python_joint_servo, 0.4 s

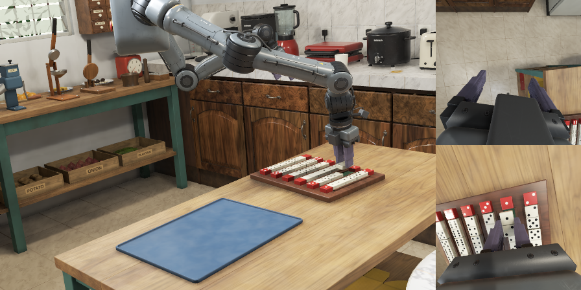R joints 53 44 -62 48 -65 -7 -125, 568 -424 885, 14 19 -97, 47 -88 -10, 26. L joints 18 8 -11 104 19 -97 12, 580 256 1058, 41 8 -91, 33 -94 7, 94. Torso joints 720. Base. Camera -57 -2026 1434, 14 95 -27, 98 -17 -8
right.servo_j([0.921, 0.762, -1.083, 0.830, -1.137, -0.129, -2.176])
right.gripper.move(0.026)
left.servo_j([0.316, 0.140, -0.189, 1.809, 0.339, -1.697, 0.208])
left.gripper.move(0.094)
torso.move(0.720)
base.move(0.000, 0.000, 0.000)

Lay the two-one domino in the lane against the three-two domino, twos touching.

right.servo_j([0.921, 0.757, -1.086, 0.821, -1.132, -0.126, -2.178])
right.gripper.move(0.000)
left.servo_j([0.316, 0.139, -0.188, 1.809, 0.339, -1.697, 0.207])
